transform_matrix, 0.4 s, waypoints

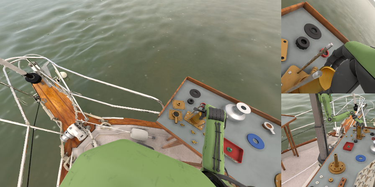R 496 -308 130, -4 -11 -99, 94 -34 0, 54, tips 15 11 125, 24 79 126, 6 80 126, -10 43 56. Base. Camera 116 24 772, 52 19 -83, 34 -94 0
matrix: 0.342 0.939 -0.040 0.496 0.933 -0.344 -0.106 -0.308 -0.113 -0.001 -0.994 0.130; gripper: 0.054; thumb: 0.015 0.011 0.125; index: 0.024 0.079 0.126; middle: 0.006 0.080 0.126; ring: -0.010 0.043 0.056
base: 0.000 0.000 0.000

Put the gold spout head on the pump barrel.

matrix: 0.342 0.939 -0.041 0.496 0.933 -0.344 -0.106 -0.308 -0.114 -0.002 -0.994 0.130; gripper: 0.074; thumb: 0.015 0.003 0.125; index: 0.024 0.091 0.126; middle: 0.006 0.091 0.126; ring: -0.010 0.040 0.062
